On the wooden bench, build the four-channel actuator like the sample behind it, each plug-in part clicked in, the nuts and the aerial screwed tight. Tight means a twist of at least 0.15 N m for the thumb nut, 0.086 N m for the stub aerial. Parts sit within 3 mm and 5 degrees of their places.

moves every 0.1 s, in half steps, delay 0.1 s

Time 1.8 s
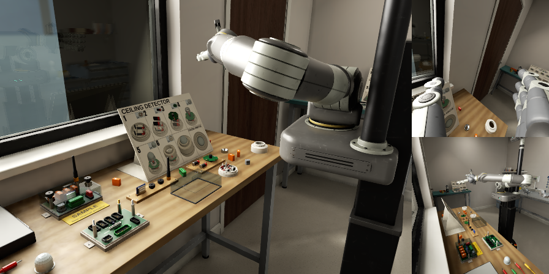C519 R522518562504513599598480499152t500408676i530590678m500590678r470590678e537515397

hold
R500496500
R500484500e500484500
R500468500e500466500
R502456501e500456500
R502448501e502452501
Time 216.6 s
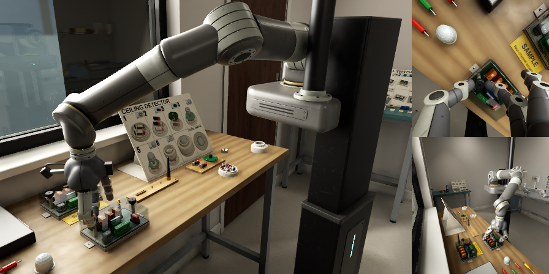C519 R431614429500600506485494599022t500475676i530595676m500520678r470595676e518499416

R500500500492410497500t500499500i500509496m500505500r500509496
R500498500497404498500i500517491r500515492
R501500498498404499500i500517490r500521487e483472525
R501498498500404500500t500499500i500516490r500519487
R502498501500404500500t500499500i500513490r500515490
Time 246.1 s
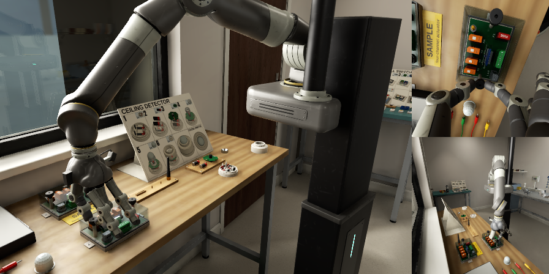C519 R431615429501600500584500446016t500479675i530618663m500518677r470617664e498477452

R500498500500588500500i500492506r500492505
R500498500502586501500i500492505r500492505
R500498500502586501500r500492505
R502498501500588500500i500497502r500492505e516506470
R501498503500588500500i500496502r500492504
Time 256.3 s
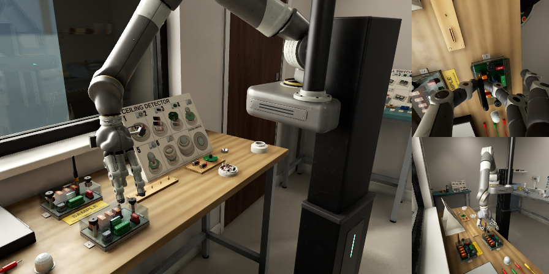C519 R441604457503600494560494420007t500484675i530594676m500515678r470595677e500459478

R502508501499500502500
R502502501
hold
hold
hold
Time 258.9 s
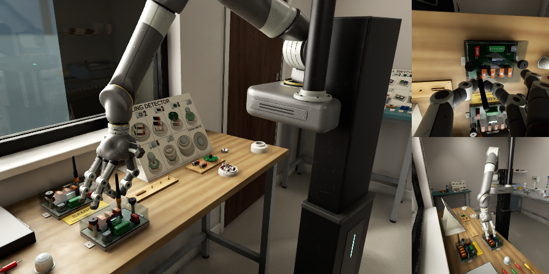C519 R441610456492599491429488431007t500484675i530594676m500515678r470595677e502460463

R500502500501602498500
R500502500500602500500
R500502500502602501500
R500502500502602501500
R500502500502602501500e530550419
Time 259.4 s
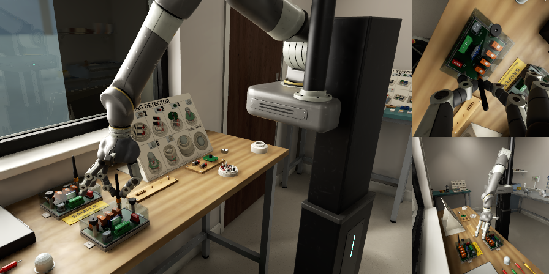C519 R441610456489599501401489510007t500484675i530594676m500515678r470595677e510465442

R500502500500602500500
R498502499500600500500
R497502501501600498500e520564446
R497502501503602499500
R499502502502602501500t500513495m500477490
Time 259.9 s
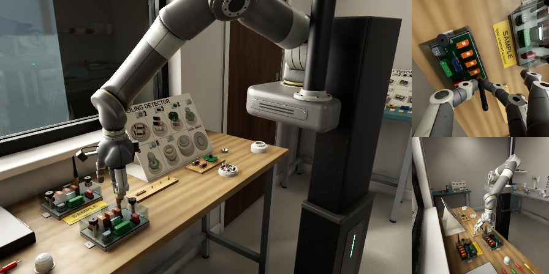C519 R441610456496599510460490591007t500484675i530594676m500514678r470595677e516479424

R499502502500602500500t500505498m500492497
R498502503500594500500t500499500m500501500
R499502502500558500500t500498500m500502500
R499502502500514500500t500497500m500503500
R499502504491470503500t500496500m500504500e494478513
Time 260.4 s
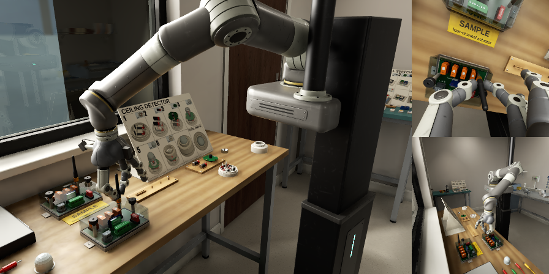C519 R441610455505599510539489591011t500482676i530594676m500516678r470595677e517491419

R501500506481436504500t500495500i500515492m500504500r500515492
R501498506482418502500i500517491r500517491e467426564
R501498503490408501500t500498500i500517490r500517490
R500498500497402501500i500516489r500514490
R501498498499400502500i500514490r500510492
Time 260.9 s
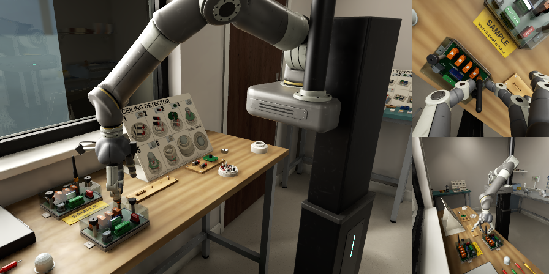C519 R441611456501600500482500598020t500477676i530610668m500521678r470610668e511478430

R500498500500400500500i500511492r500510491
R501500503500402500500r500507494
R500500500500402500500i500502498
R501500498500402500500e487480537
R500498500500402500500i500503497
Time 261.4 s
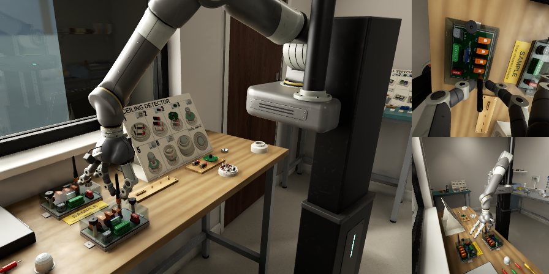C519 R441611456500600500409500542021t500477676i530623659m500521678r470624657e507470442

R502500501498402499500
R501500503498402499500
R499500502500402500500e488490535
R500498500500402500500
R503500499500402500500
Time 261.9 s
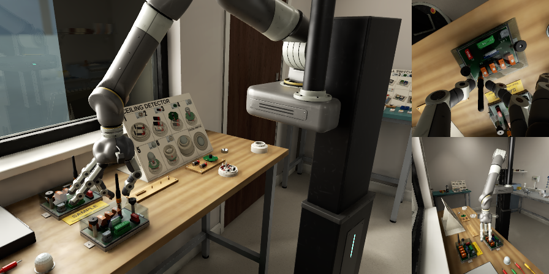C519 R441611456500600500409500459021t500477676i530622659m500521678r470624657e503465453

R502500501500400500500
R499500502500402500500
R500498500500402500500e490496537
R500498500500402500500
R500500500500402500500
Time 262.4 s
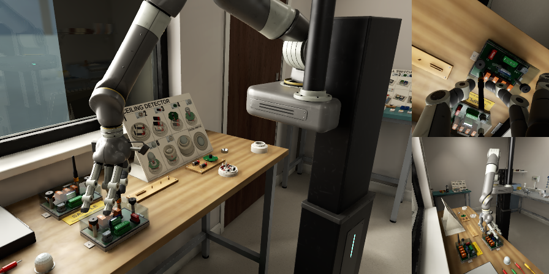C519 R441611456500600500490500400021t500477676i530622659m500521678r470624657e500463465

R500500500500402500500
R500500500500402500500t500505500i500502498m500495500e490502537
R502500501498402499500
R502500501498426499500t500505500m500495500
R499500502500466500500t500505500i500503497m500494500
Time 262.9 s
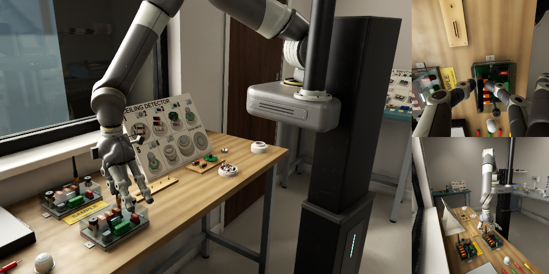C519 R441611456500600500576500435015t500480676i530622660m500518678r470624657e497463476

Rt500505500m500499500
Rt500502500
Rt500507497i500502498m500488495r500498502
R500500500500526500500t500513494i500499501m500477490r500493506
R500500500500568500500t500518491i500495504m500469485e507498468
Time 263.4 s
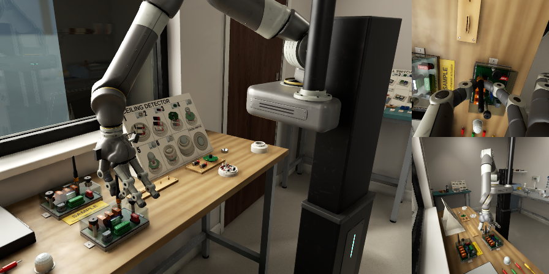C519 R440611456500600500585500447010t500483676i530621661m500517679r470624657e497463478

R500500500500598500500i500493506r500492506
R500498500500608500500t500518492i500492506r500492506
R500498500500610500500i500493505r500492506
R500498500502608501500i500495503r500492505e513500451
R500498500502608501500r500492505
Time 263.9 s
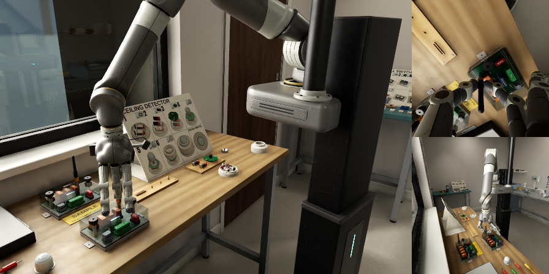C519 R441611456501600499514499401007t500484675i530610669m500515678r470613666e499463468

R499498502500608500500i500501499r500492505
R499498502500608500500r500492505e513508451
R499498502501608498500r500492504
R499498502503608499500
R499498502502608501500
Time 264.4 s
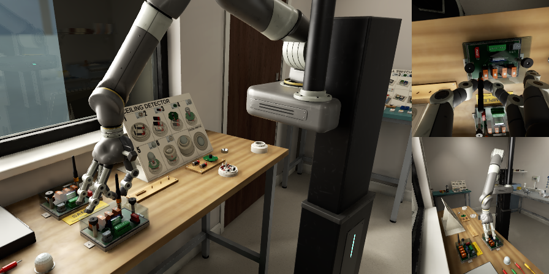C519 R441611456500600499422500438007t500484676i530603673m500515678r470601674e503465455

R501498503500606500500r500496502e515516452
R501498503500606500500
R501498503503608499500
R501498503501610498500
R501498503500608500500
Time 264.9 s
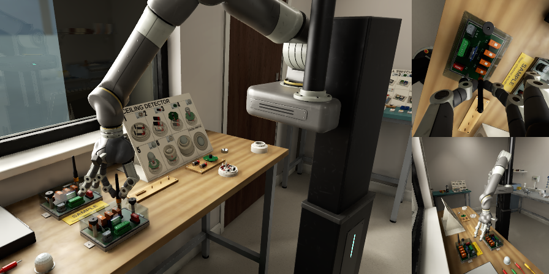C519 R441611456500600500407500535007t500484676i530603673m500514678r470595676e507470442

R502498504500608500500e518528455
R502498504500608500500
R502498504503608499500
R502498504501608498500t500510496i500503499m500485494
R502498504500608500500t500501500i500501500m500499500e518536462
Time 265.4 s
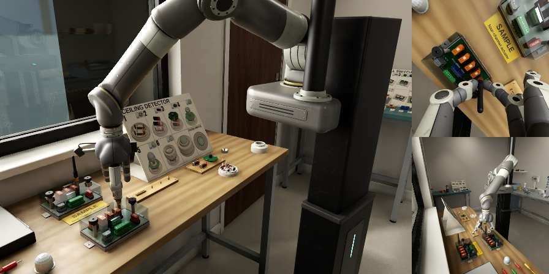C519 R440611456500600500474500596007t500484676i530603673m500514678r470595677e511478431

R503498502500582500500t500498500m500501500
R502498501500538500500t500498500m500503500
R502500501500484500500t500497499m500503499
R502500501500432500500t500496499i500506496m500505499r500509496
R502500501500400500500t500495500i500508495r500517491
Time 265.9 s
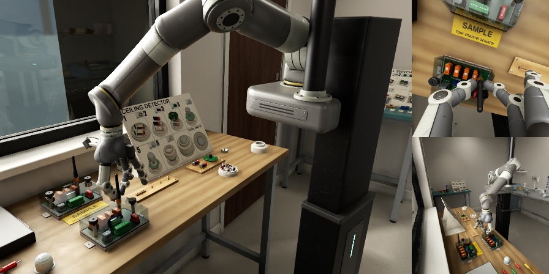C519 R440611456500600500535500594014t500480676i530602674m500517678r470595677e514483426

R502500501500390500500t500497500i500513491m500503500r500517490e485468533
R500500500500390500500i500517487r500514491
R501500498500392500500r500512491
R500498500500392500500r500511491
R502498501500392500500i500509492r500506495
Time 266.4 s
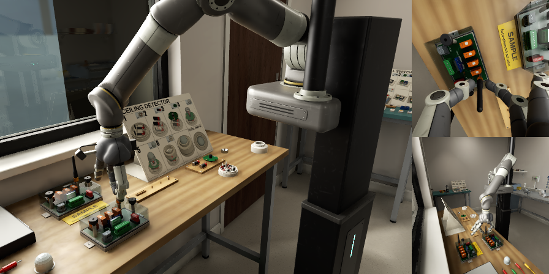C519 R440611456500600500439500579021t500477676i530616664m500521678r470617664e509473436

R502500501498392499500i500508493r500505496e484478542
R502500501498392499500i500505496r500505496
R500500500500392500500i500505496r500504496
R499498502500394500500i500502498
R502500501500394500500
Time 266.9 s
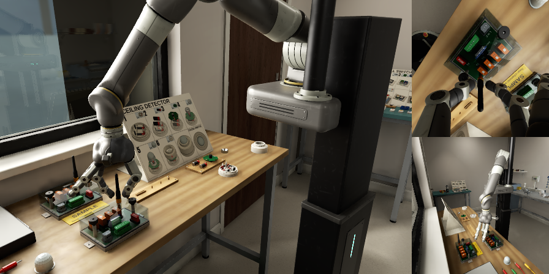C519 R441611456500600500401500487021t500477676i530624658m500521678r470623659e505467448

R500500500500392500500e488488543
R500498500500392500500i500502498
R500500500500392500500i500503497
R502500501500394500500
R502500501500394500500e489496541
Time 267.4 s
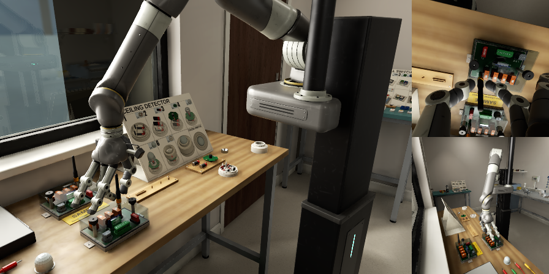C519 R441611456500600500461500408021t500477676i530622659m500521678r470624657e501463461

R500498500498392499500
R500500500498392499500
R499500502500394500500t500505500i500502498m500496500e492502538
R500500500500394500500
R501500498500418500500t500505500m500496500
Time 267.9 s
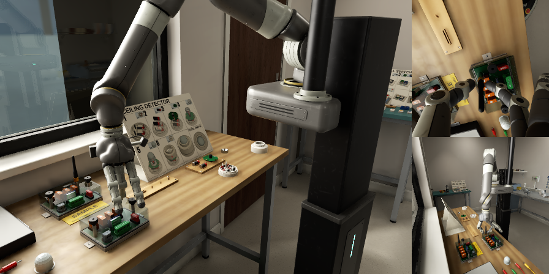C519 R440611456500600500559500419020t500477676i530622659m500521678r470625657e498463473

R502500501500462500500t500505500i500503497m500495500
R502500501500492500500t500505500
Rt500502500m500501500
Rt500506497i500502498m500490496r500498502
R500500500500526500500t500513494i500499501m500479491r500493506
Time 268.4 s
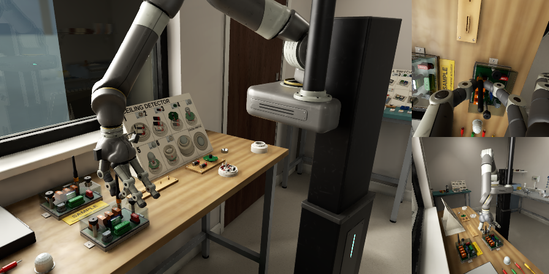C519 R441611456500600500585500447011t500482676i530621660m500517679r470625657e497463477

R500500500500570500500t500518491i500495504m500471486
R500498500500598500500i500493506r500492506e509496458
R500498500500608500500t500518492i500492506r500492506
R500498500500608500500i500493505r500492506
R500498500500608500500i500495503r500492505
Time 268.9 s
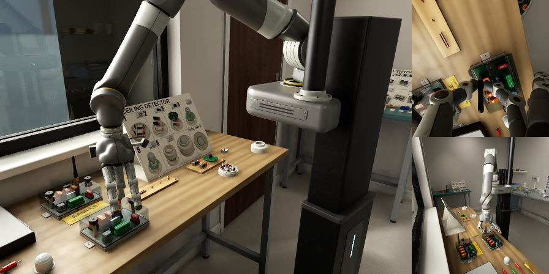C519 R441611456500600500544500410007t500484675i530616665m500515677r470617663e499463470

R499498502502608501500r500492505e513504451
R499498502502608501500i500501499r500492505
R499498502500608500500r500492505
R499498502500608500500r500492505e513510451
R499498502501608498500
